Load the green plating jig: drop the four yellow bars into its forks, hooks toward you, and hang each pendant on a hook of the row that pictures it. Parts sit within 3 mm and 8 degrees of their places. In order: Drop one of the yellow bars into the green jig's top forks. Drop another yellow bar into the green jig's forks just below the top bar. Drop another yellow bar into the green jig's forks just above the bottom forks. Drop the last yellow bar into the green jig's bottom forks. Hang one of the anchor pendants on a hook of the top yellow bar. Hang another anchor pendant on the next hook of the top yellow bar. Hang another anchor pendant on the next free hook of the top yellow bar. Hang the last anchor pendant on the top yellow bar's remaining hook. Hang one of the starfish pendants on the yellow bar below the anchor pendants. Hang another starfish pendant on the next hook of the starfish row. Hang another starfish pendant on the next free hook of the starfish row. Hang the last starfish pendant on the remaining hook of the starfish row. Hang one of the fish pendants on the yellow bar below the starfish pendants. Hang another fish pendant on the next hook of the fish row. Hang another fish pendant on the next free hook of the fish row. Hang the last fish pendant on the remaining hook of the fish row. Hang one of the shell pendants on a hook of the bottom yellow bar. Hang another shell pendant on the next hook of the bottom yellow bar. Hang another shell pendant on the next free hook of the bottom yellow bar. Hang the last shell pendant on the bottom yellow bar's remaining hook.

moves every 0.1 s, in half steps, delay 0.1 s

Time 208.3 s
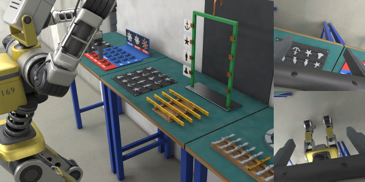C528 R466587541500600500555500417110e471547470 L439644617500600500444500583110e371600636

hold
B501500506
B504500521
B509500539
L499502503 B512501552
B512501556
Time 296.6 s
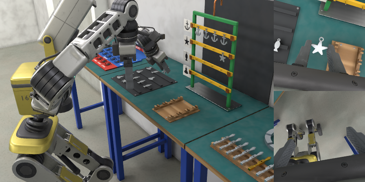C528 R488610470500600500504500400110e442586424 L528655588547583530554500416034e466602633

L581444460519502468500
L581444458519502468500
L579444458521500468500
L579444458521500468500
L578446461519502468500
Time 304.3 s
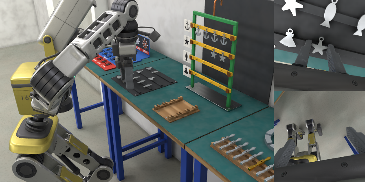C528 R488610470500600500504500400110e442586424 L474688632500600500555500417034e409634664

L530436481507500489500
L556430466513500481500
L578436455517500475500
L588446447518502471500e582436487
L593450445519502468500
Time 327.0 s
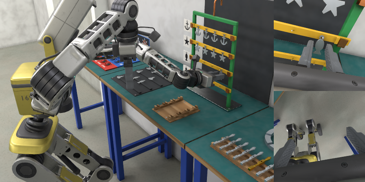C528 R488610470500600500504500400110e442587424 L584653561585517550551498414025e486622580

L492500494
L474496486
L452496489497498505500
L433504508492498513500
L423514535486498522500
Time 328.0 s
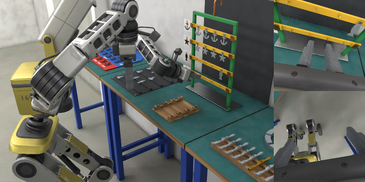C528 R488610470500600500504500400110e442586424 L558658573576546546553497415025e482609607

L424528570480498534500
L424528570479498532500
L424528570479498532500
L424528568477498533500
L421526567478496535500e436510579
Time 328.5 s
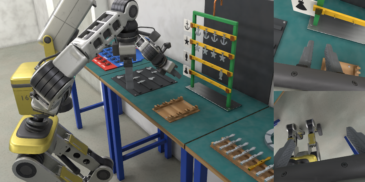C528 R488610470500600500504500400110e442586424 L538665591557574536555497417025e470609632

L421526567480496534500e435512569
L423526566479498532500e431518564
L421526567479498532500
L421524567479498532503
L423522564479498532500
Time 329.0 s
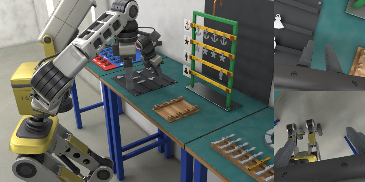C528 R488610470500600500504500400110e442586424 L517672609531593520558498418025e451614651

L424522564481498532500
L426526563481498532500
L439528550484498527500
L460530532491498516500
L480524517496500508500
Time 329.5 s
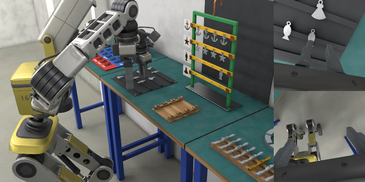C528 R488610470500600500504500400110e442586424 L497679625504600502559499419028e433622661

L492512507499500504500
hold
L500500500500500500500
hold
hold
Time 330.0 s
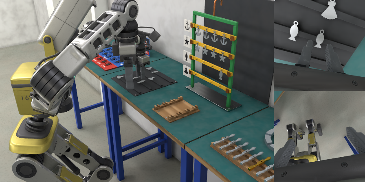C528 R488610470500600500504500400110e442586424 L495682627500600500559500420028e431624662

hold
hold
L501498497
hold
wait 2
L501514502
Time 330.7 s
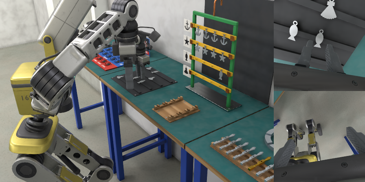C528 R488610470500600500504500400110e442586424 L495681627500600500559500420028e431624662

L501526504
L501528504
L503524501
L500520500
L500516500
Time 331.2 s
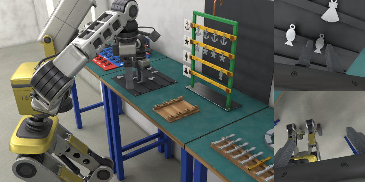C528 R488610470500600500504500400110e442586424 L495687628500600500559500420028e432625662

L500510500
hold
hold
L500502500500500500483
hold
hold
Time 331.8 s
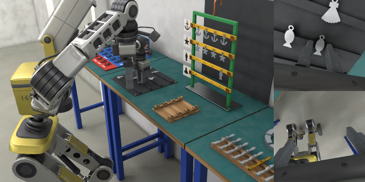C528 R488610470500600500504500400110e442586424 L495689628500600500559500420023e432625662

hold
L500498500
L502480499
L506458494501500497500
L526442478507502489500e520474491
L548440461513502481500
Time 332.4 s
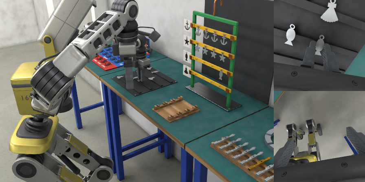C528 R488610470500600500504500400110e442586424 L496685627501600500559500420017e432625662

L565452448517502475500
L573466441520502472500
L576470438521502470500
L576470436519502468500
L576468438519502468500e567466448
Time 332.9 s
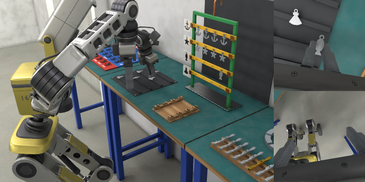C528 R489610470500600500504500400110e442586424 L512673614523596516558500418017e447616654

L576468438521502470500e567466441
L576468436521504470500e565472436
L574468437519504468500e561478431
L574468439519502468500
L574466439519502470500
